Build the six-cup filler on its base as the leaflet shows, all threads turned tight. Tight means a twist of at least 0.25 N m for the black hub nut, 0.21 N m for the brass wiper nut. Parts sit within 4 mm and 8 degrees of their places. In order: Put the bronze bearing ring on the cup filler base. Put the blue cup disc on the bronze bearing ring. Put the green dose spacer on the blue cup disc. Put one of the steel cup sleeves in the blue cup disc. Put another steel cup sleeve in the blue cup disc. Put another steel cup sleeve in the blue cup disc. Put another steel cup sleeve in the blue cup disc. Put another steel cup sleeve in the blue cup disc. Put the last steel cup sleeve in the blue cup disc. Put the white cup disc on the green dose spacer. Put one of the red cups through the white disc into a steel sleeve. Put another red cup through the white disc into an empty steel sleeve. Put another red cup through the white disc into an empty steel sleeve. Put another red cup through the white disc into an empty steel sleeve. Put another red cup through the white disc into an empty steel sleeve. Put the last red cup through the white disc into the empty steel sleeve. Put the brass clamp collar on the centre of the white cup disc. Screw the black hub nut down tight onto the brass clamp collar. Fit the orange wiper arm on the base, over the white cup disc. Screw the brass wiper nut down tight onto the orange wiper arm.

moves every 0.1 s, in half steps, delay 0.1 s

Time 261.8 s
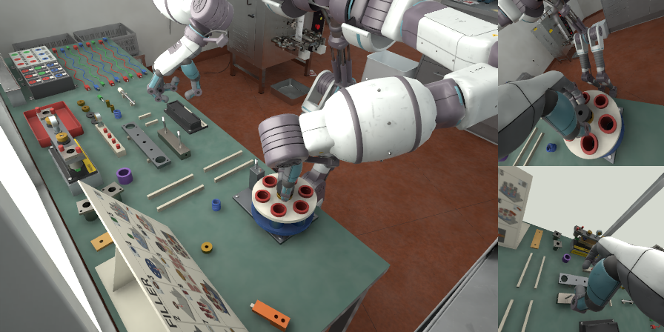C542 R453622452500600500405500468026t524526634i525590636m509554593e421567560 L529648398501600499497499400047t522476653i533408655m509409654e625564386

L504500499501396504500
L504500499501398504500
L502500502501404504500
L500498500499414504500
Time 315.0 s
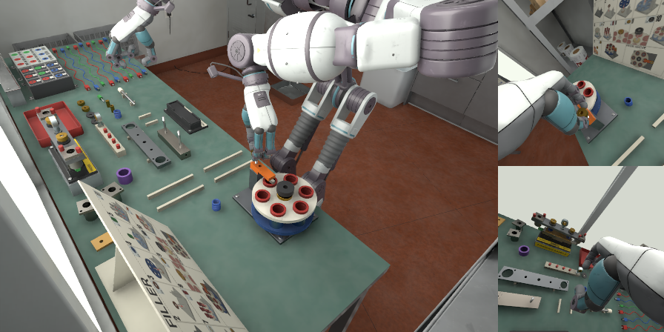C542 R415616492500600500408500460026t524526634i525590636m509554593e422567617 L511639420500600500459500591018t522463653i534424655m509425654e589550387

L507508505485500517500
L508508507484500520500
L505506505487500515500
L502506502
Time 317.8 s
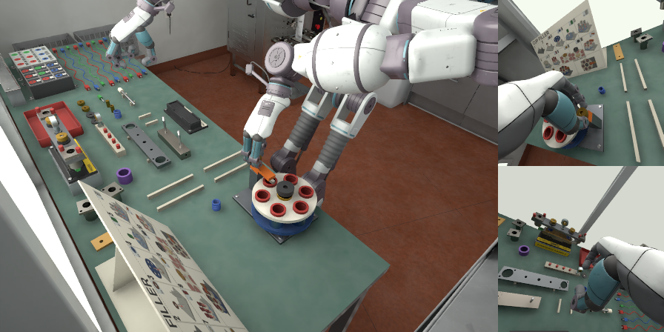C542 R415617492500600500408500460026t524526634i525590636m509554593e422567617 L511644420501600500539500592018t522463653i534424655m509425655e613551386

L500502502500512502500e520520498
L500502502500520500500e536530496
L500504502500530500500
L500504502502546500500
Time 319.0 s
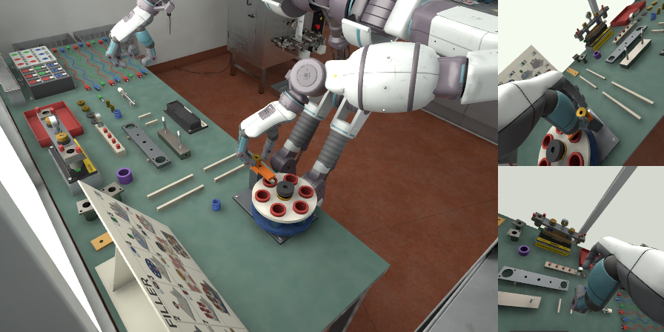C542 R415616492500600500408500460026t524526634i525590636m509554593e422568617 L511644420500600499594500534018t522463653i534424655m509425654e642563390

L502504502502524500500
L502504502502550498500
L504504501502560500500
L502504500502560500500
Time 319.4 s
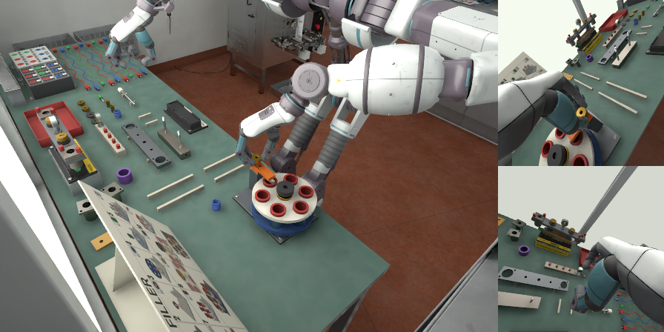C542 R415616492500600500408500460026t524526634i525590636m509554593e422568617 L511644420500600500599500516018t521462653i534424655m509424655e644563391

L502504500500558500500
L502504500500556500500
L502504500502558500500
L502504500502562500500
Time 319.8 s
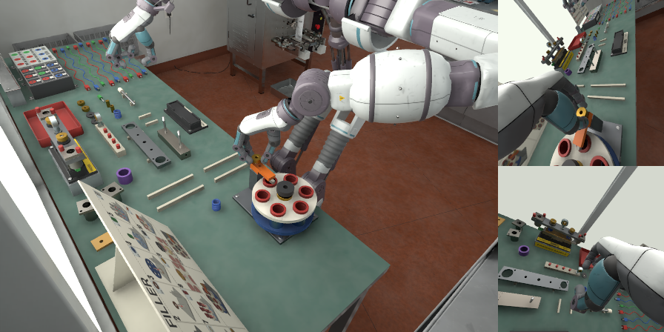C542 R415616492500600500408500460026t524526634i525590636m509554593e422568617 L511644420500600499596500473018t522462653i534424655m509424655e644563391

L502502500502564498500
L502502500502566498500e452496486
L502504500502574498500
L502504500502584498500
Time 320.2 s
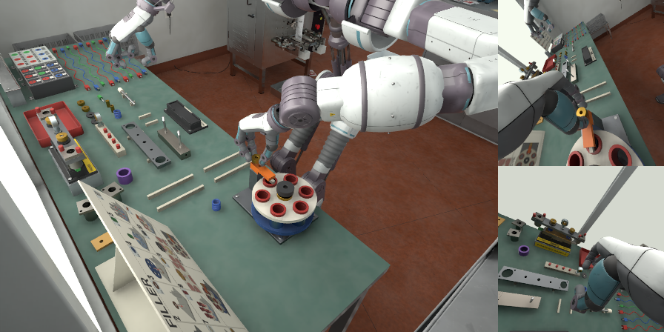C542 R415616492500600500408500460026t524526634i525590636m509554593e422567617 L510644420499600499573500432018t522462653i534423655m509424655e636563388

L502504500502592498500e404498482
L500502500499598496500
L500502500499600496500e389490489
L500502500499600496500
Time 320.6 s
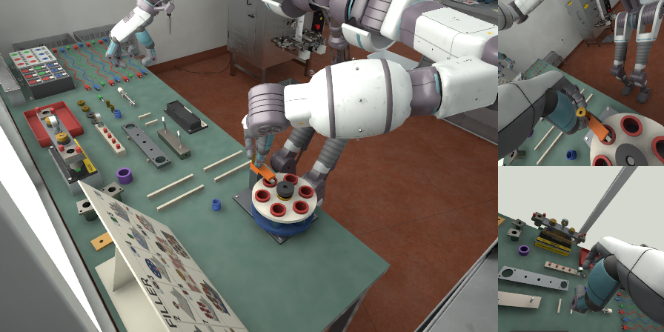C542 R415617492500600500408500460026t524526634i525590636m509554593e422568617 L510644420498600500515500401018t521462653i534424655m509424655e618563385

L502502500499602496500e396486500
L502502500497602497500
L500502500497602497500e408486507
L500500500497600497500
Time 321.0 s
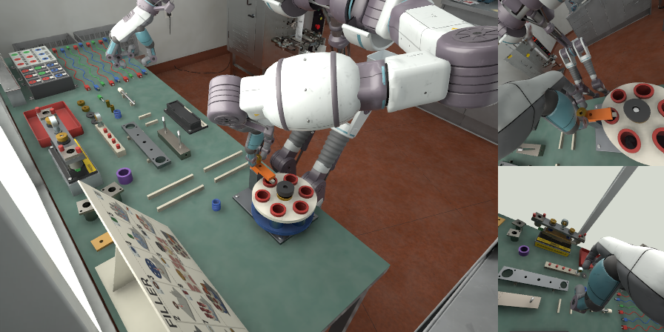C542 R415616492500600500408500460026t524526634i525590636m509554593e422567617 L510644420498600501443500418018t521463653i534424655m509424655e597561384

L500500500498600498500e435486510
L500500500498600498500e443478512
L500500500498600498500
L500500502498598498500e469484509
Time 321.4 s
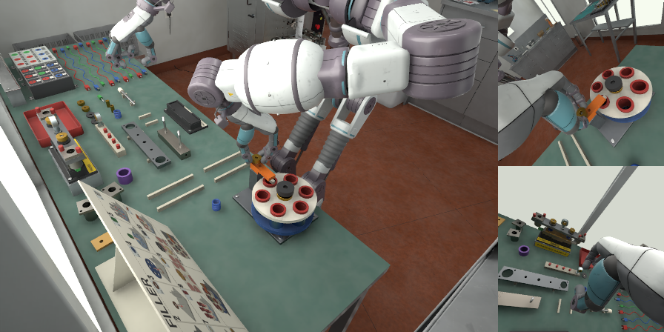C542 R415616492500600500408500460026t524526634i525590636m509554593e422567617 L511644420499600501402499479018t521463653i534424655m509425655e583558386

L500500500498566498500
L500498500498526500500
hold
L498500500
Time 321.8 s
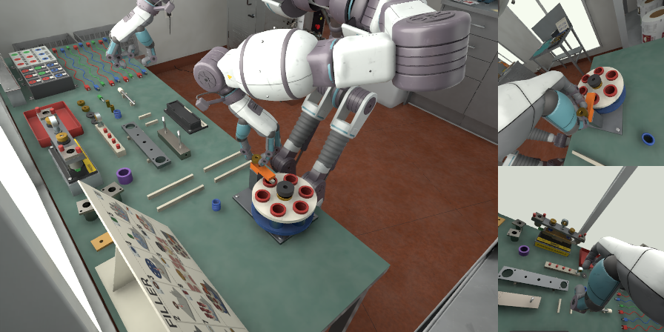C542 R415616492500600500408500460026t524526634i525590636m509554593e422568617 L511644420500600501404500527018t522463653i534424655m509425655e580556387

L498500500t501489497i498508498
L498500500498498498500t500496499i499503499m500502499
L498500500497494497500t500501500i500500499m500499500
L498500500499490496500i500499500
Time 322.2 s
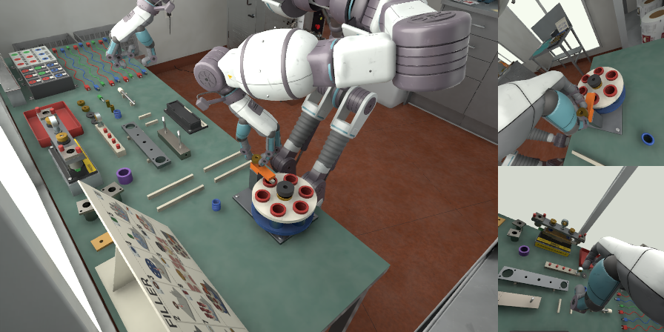C542 R415616492500600500408500460026t524526634i525590636m509554593e422568617 L511644420500600500404500527019t522463653i533423655m509425655e579556387

L498500500499486496500t500501500
L498500498499476496500t500501500i500499500m500499500
L498500498501462494500t500503500i500499500m500498500e492502502
L500502498501436496500t500505500i500494499m500493499
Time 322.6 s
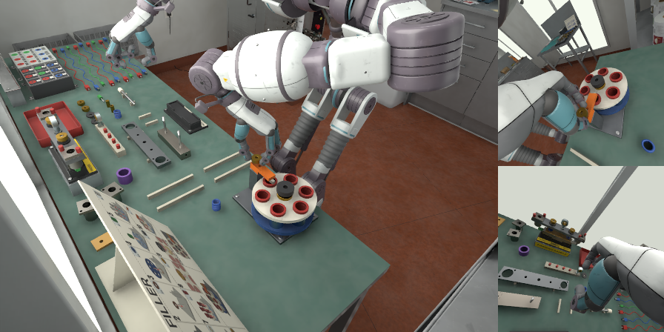C542 R415616492500600500408500460026t524526634i525590636m509554593e422568617 L510644420503600499401503515022t522464653i534421655m509422655e577557388

L500500498500408500500m500493499e531516491
L502502498500392500500t500501500i500496500m500496500e554518486
L503500495502390500500e573514487
L503500495502390502500
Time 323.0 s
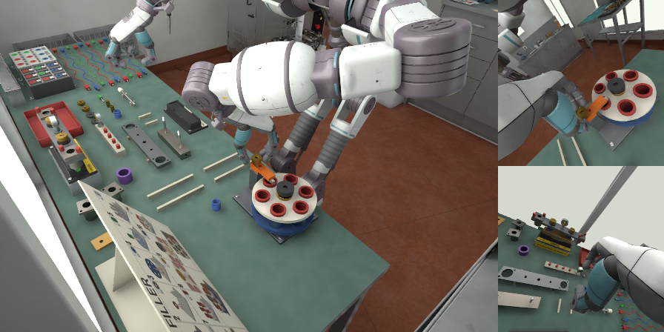C542 R415617492500600500408500460026t524526634i525590636m509554593e422568617 L510644420505600501411505455033t521469653i534416654m509415654e583559386

L503498497502388502500i500501500e608510489
L506504499502388502500
L503498497501388504500e627512500
L504500499501388504500
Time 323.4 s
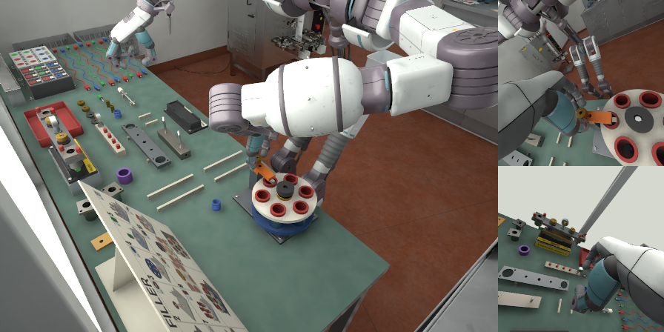C542 R415617492500600500408500460026t524526634i525590636m509554593e422567617 L510644420503600504473505404032t521468653i534416655m509416655e603562384

L504498499501390504500e632508515
L504496499501398504500
L504498501501410504500e605502523
L505500503501420504500
